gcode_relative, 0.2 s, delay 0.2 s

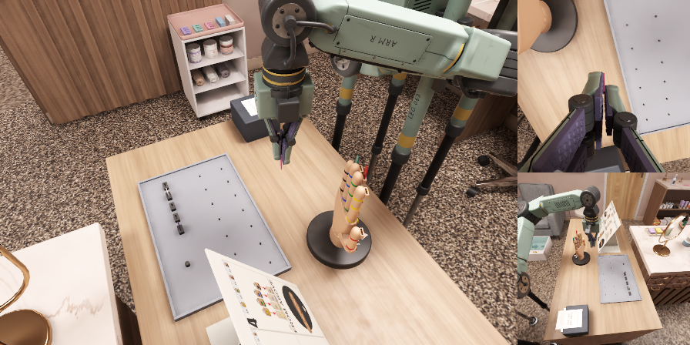R 586 220 237, 2 0 -100, 94 -34 1, 1. Base. Camera 815 594 658, -30 -61 -74, -88 47 -3

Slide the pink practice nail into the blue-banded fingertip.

G91 G1 X-32.5 Y27.8 Z18.1 A0.0 B0.0 C-2.1 S0.0
